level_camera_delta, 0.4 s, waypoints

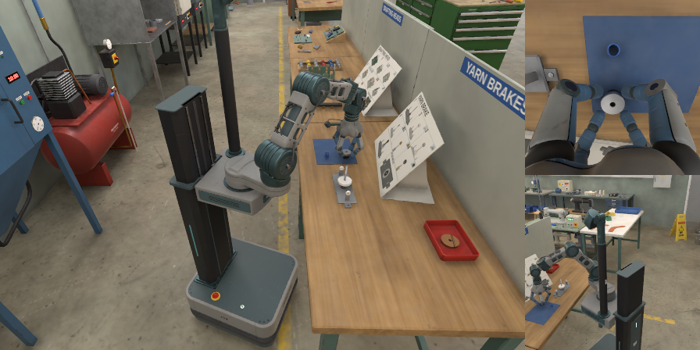R 343 784 1183, 0 100 0, 74 0 68, 48, tips 0 -34 156, 34 0 156, 0 33 156, -33 0 156. Base. Camera 827, -3 61 79, 100 4 0

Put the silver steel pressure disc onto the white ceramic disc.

R500500500500500500504t500501501i500500501m500501501r499500501
